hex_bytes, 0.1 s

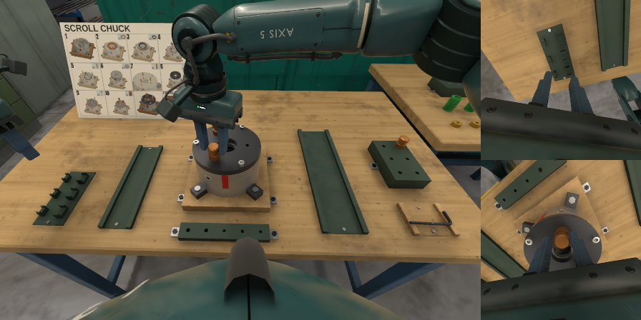R -56 309 328, 0 100 -1, -94 0 35, 32. L -433 303 312, 0 100 1, 86 1 -52, 29. Base. Head 2 47. Camera 1330, 0 73 68, 100 0 0

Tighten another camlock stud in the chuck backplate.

7FE7FC8027FE80B543B5E800800800800800800BD1800800800800800
